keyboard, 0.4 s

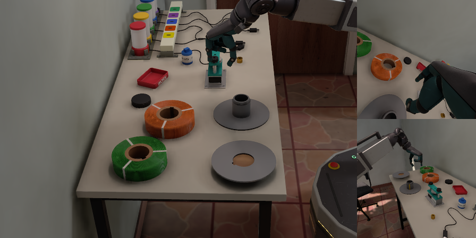R 71 767 1393, 0 100 -1, -87 0 49, 27, tips 15 15 122, 15 78 123, 6 37 87, -9 32 78, -19 33 71. Base. Camera 954, -4 57 82, 100 6 0

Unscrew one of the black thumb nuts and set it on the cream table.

> a4 r2 w43 e15 x3 thumb 0 1 -1
